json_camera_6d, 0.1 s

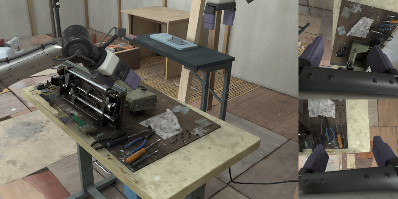R -76 -52 884, 59 50 64, 70 9 -71, 94. L 240 -263 1081, -1 90 43, -76 27 -59, 94. Camera 640, 1 -90 -43
{"right": {"position": [-0.076, -0.052, 0.884], "rotation": [0.410, -0.864, 0.292, 0.697, 0.090, -0.712], "gripper": 0.094}, "left": {"position": [0.240, -0.263, 1.081], "rotation": [0.654, 0.329, -0.681, -0.756, 0.274, -0.594], "gripper": 0.094}}

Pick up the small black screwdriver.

{"right": {"position": [-0.090, -0.052, 0.896], "rotation": [0.495, -0.844, 0.207, 0.686, 0.234, -0.689], "gripper": 0.094}, "left": {"position": [0.240, -0.263, 1.081], "rotation": [0.654, 0.329, -0.681, -0.756, 0.274, -0.594], "gripper": 0.094}}
